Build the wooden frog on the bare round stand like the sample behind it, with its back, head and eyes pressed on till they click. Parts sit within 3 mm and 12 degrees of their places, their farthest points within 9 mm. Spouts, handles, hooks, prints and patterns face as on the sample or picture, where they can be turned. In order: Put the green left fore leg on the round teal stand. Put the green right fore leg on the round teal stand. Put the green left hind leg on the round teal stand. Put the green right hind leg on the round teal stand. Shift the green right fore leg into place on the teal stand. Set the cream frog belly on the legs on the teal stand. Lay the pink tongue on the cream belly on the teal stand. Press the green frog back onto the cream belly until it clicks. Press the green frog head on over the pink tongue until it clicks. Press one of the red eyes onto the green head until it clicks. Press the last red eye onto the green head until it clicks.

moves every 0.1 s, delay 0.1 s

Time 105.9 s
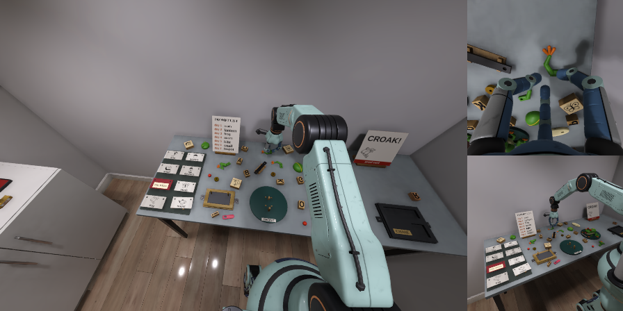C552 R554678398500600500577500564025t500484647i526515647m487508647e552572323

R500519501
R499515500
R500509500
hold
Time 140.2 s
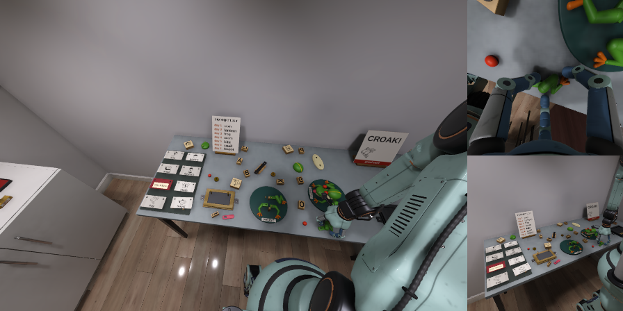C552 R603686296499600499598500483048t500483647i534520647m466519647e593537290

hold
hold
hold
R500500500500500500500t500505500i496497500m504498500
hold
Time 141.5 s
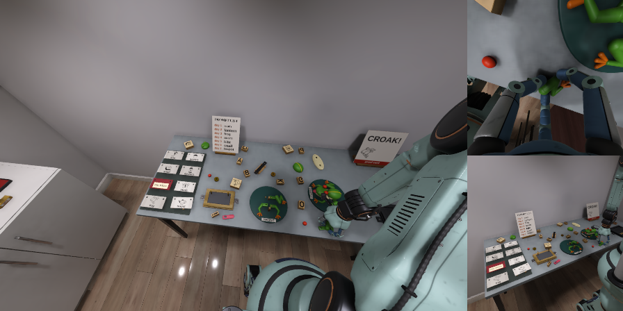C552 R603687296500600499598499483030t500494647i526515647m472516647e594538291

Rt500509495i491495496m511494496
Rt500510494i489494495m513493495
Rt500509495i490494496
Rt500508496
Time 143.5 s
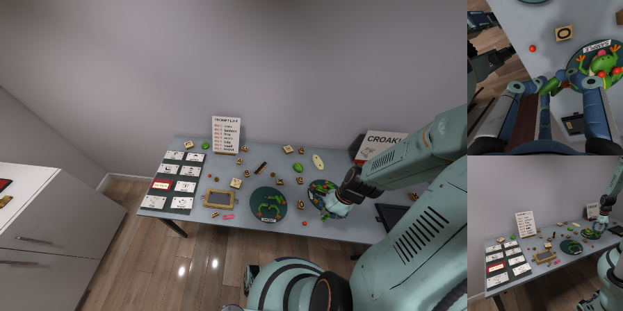C552 R590660302501600498581500559026t500495646i525514646m473515646e573517276

R465499515500463501500
R464500515500463502500
R464501515500463502500
R464501515500463501500
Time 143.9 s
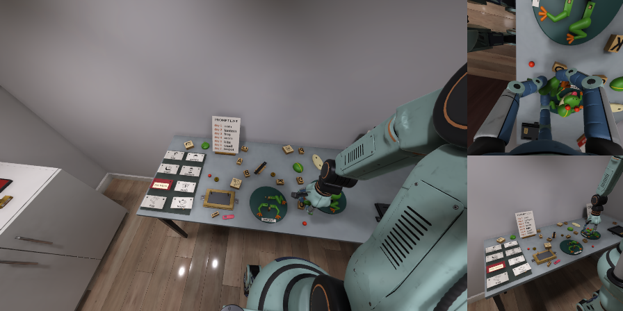C552 R574660309501600498536502593026t500495646i525514646m473515646e564517278

R465500514500464501500
R465500514500463501500
R464500515500462501500
R464501515500463501500
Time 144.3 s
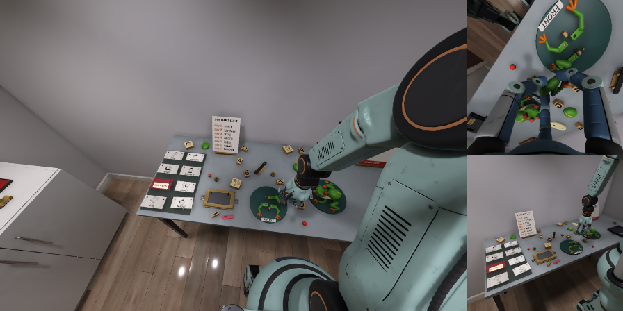C552 R559660315502600498481502598026t500495646i524514646m473515646e556518281

R464501514500463502500
R466503514500464502500i490495497
R466507514501464501500
R470513512501466501500
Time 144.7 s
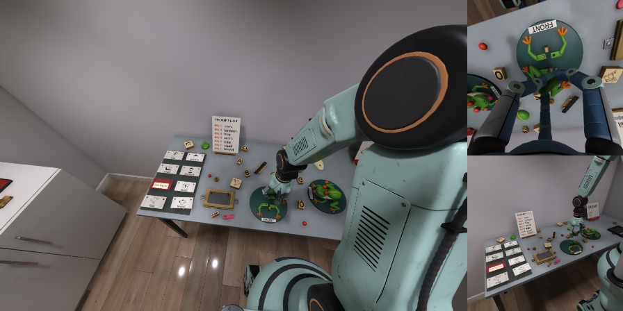C552 R543661322501600499431502573027t500495646i524514646m473515646e548520285

R475519510500468501500t499507496
R484523506500476501500
R491527503500483501500
R496524501500491501500
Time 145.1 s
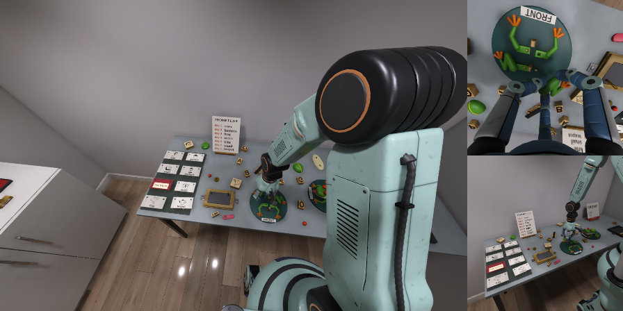C552 R534670325501600499407501538027t500495646i524515646m473515646e541526292

R499517500
R500509500
R500504499
hold
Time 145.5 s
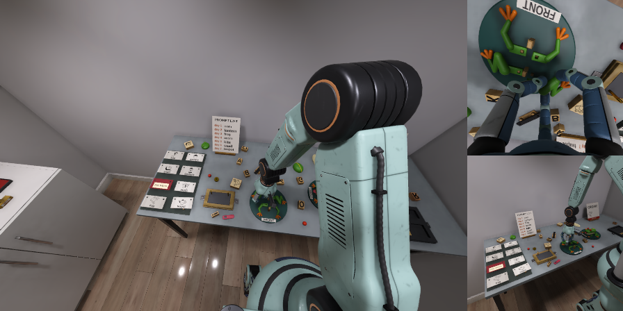C552 R533677326500600499406500533027t500495646i524515646m473515646e539532298

hold
R501500500501500500500
R501504501501499501500
R502508501502498501500t499507497i490494496m513494496
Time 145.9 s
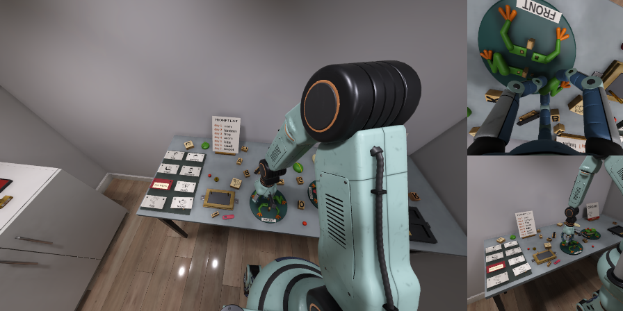C552 R533677326500600500405500533027t500495646i524515646m473515646e539532298

R502510500502498501500
R501510499
R500509500
R500508500
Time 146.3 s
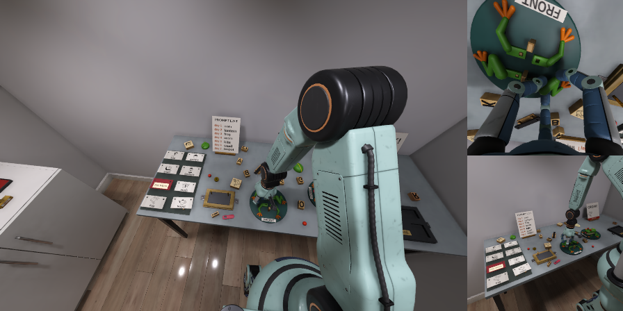C552 R534681326499600502405498531027t500495647i525514646m474516646e539534301

R500506500
R500504500
R500503500
R500503500
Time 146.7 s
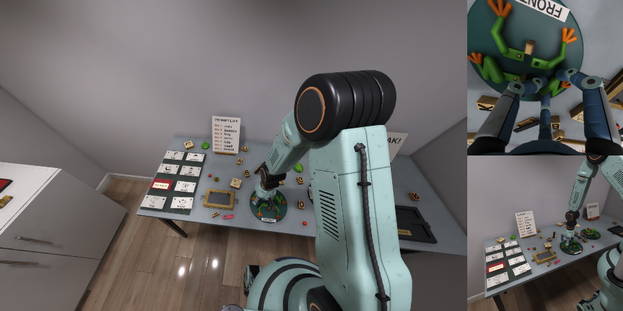C552 R534684326499600502405498531027t500495647i525514646m474516646e539537303

hold
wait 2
Rt499503498i495498498m507496498
R500499500t500501500i499500500m501500500
R500498500t500498500i502501500m498501500
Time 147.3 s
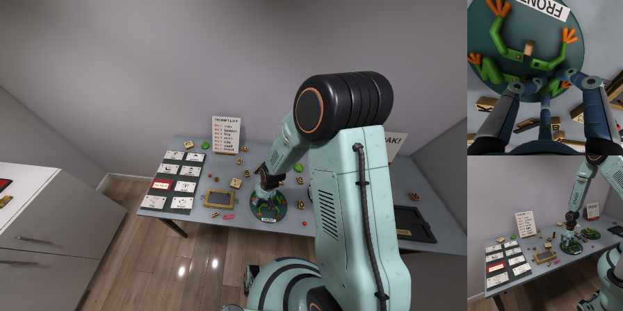C552 R533684326499600502405498531027t500495647i525514646m473516647e539537304

R500497500t500496500i503502500m497502500
R500494500t500483500i509505500m491505500
R500489500t500469499i515509500m485509499
R500482500t500474499i510506500m490505499
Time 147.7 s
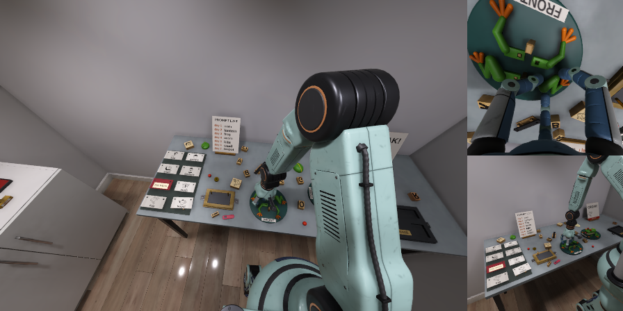C552 R534682326499600502405498531045t500483647i531518646m467520647e539536302

R500479500t500486500i503501500m497501500
R500486500t500496500i496498500m504497500
Ri494496500m507496500
Rm507496500
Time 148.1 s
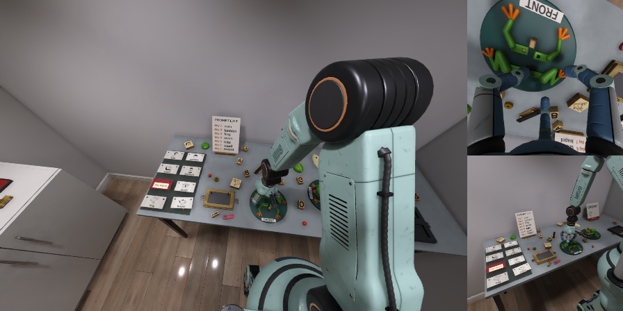C552 R533675326499600502405498531065t500463647i536521647m462522646e540530297

R500500501
Rt500506500i495497500m504498500
R499499499499499499500t500512500i490494500m510494500
R497498497499499498500t500512500i490494500m510494500
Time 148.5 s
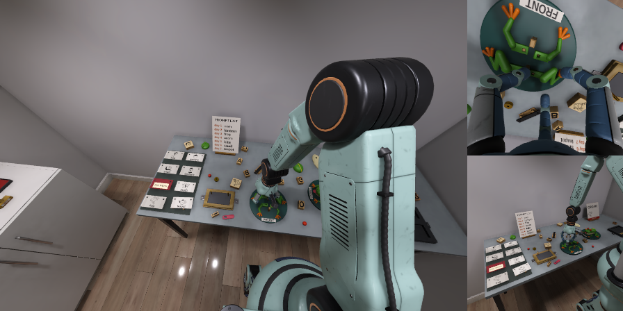C552 R533675326499600502405498531054t500466646i530517647m469518646e540530297

R495497494498498496500t500510500i490494500m510494500
R494497491497497495500t500505500i495498500m504498500
R494498490497496493500i496498500m504498500
R493499489496496492500t500505498i493496497m507496497
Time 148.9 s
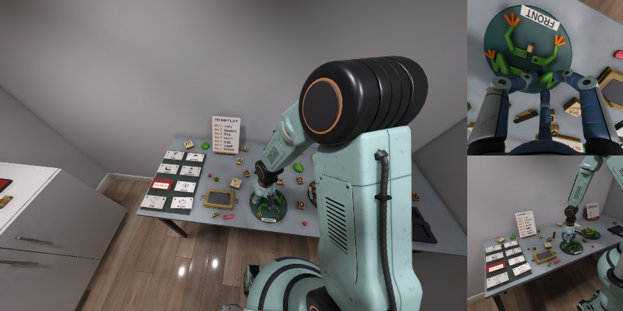C552 R532674323505600498404506527031t500478646i520512647m479512647e537530296

R492501489496496492500t500501500i499499500m502499500
R493503489496496492500t500505498i494496497m506496497
R494504489496496493500t500498501i502501501m499501501
R494505490497497494500
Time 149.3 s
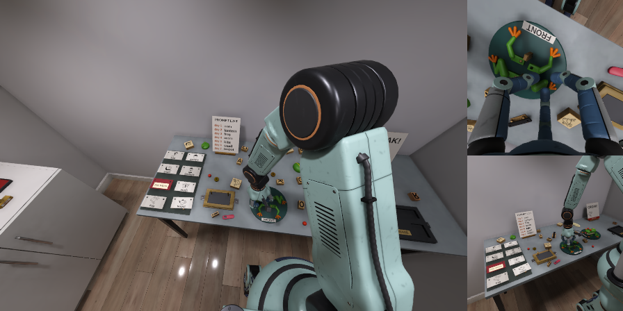C552 R529675318518598493404519520020t500482645i515509645m484509645e530531295

R496504493498498495500
R497503496498498497500
hold
hold
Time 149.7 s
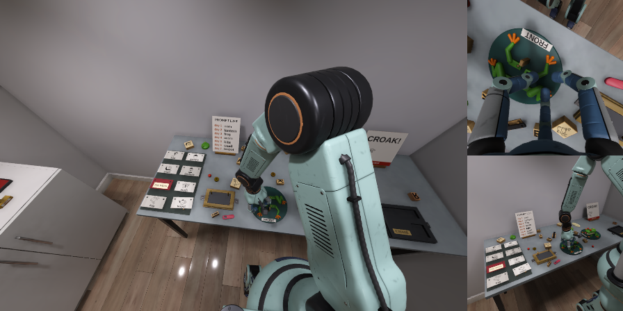C552 R527676315524597491405525516026t500479646i518510646m482511646e525533296

R500500500
hold
R500501500
R501506499501500500500t500506498i492496497m507495497
R503512498t500502500i498499500m502499500
R504515498501501500500t500509496i490494495m510494495
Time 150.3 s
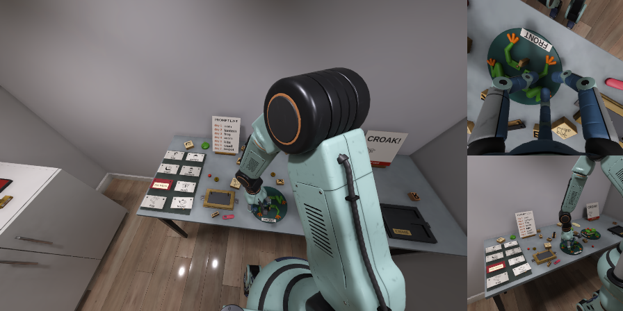C552 R527677315524597491405525516023t500480646i517510646m483510646e525534297

R504514498501501500500t500498501i502501501m498501501
R503510499t500506498i493496497m507496497
R502507499501500500500t500496502i504502503m496502503
Ri504503503m496502503
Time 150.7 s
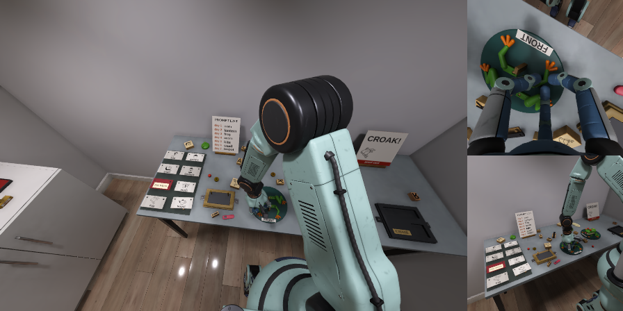C552 R529683314524597492405525517013t500484645i512507644m488507644e524538300

R500501499
Ri503502501
R500500500
Rt500504500i495497500m504498500
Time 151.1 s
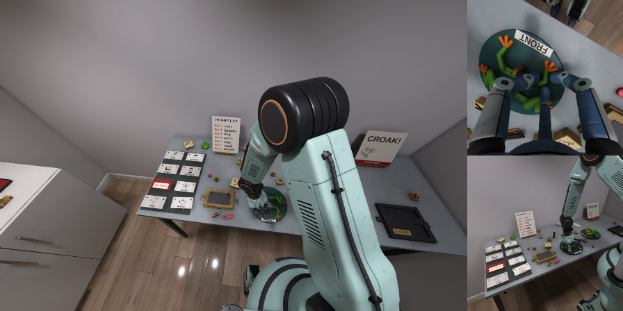C552 R529684314524597493405525517020t500481646i516509647m485508647e524539301

Ri496497500
R500501500t500504500i495497500m505498500
Rt500504501i495497500m505497500
Rt500504501i495497500m504497500
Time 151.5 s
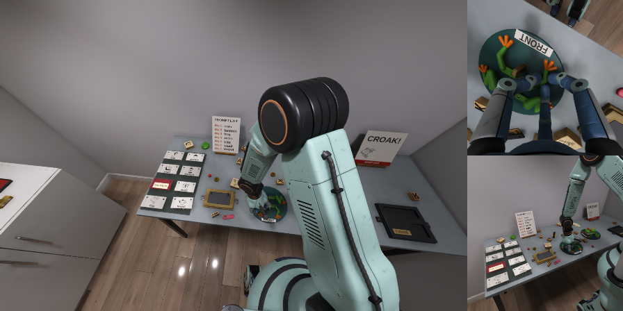C552 R529684314524597493405525517011t500486646i511507647m489506647e524539301

Rt500499500i495497500m500500499
Rt500503498i496498498m504498498
Rt500506497i494497496m507496496
Ri496498496
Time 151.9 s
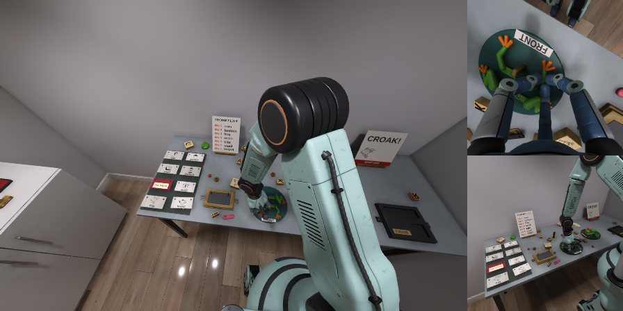C552 R529684314524597493405525517006t500487647i507504647m491505646e524539301

Ri497498498
Ri498498499m504496498
hold
Rm504495498
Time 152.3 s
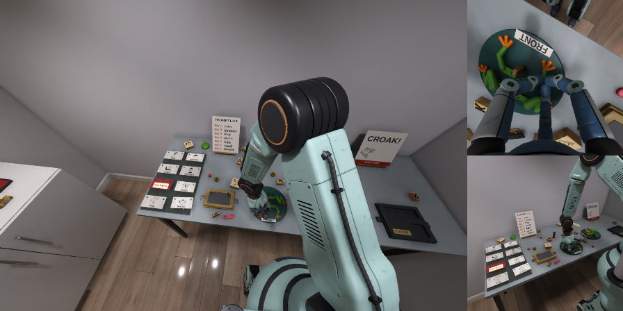C552 R529684314524597493405525517003t500488646i506504646m492505646e524539301

hold
R499501500
hold
R498501499
